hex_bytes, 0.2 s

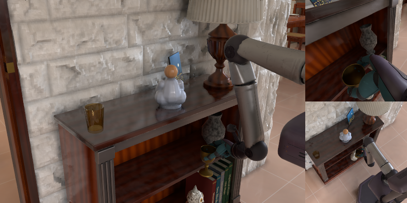R 227 660 1092, -76 60 24, 30 0 95, 53, tips 14 13 124, 24 80 125, 6 81 125, -10 42 56, -22 42 51. Camera 800, 0 37 93, 100 0 0

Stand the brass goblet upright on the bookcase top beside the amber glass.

9937046D28317F17D99AB800800800800800800800800800800800800800800800
